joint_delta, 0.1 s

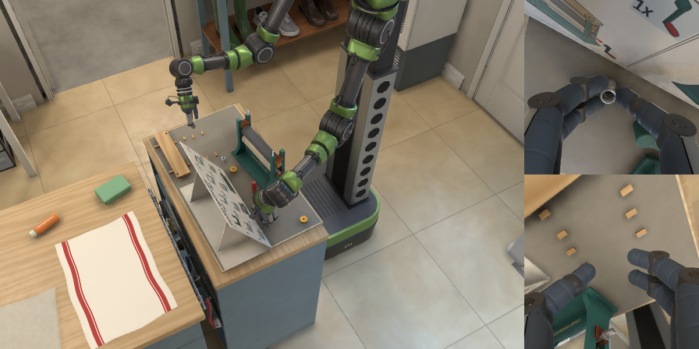R joints -3 25 80 35 -89 124, 623 -132 1021, -10 0 -99, -42 -91 5, 31, tips 0 -25 145, 12 24 146, -12 24 146. L joints 25 16 72 40 -88 89, 554 358 902, 0 0 -100, 42 -91 0, 8, tips 0 12 147, 12 -11 148, -12 -14 147. Torso joints 780. Base. Camera 1028 1337 2571, -27 -55 -79, -89 46 -2

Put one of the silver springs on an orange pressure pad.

R500500500500500500501t500500500i500500500m500499500 L500500500500500500492t500496498i500503498m500502499 B500500500
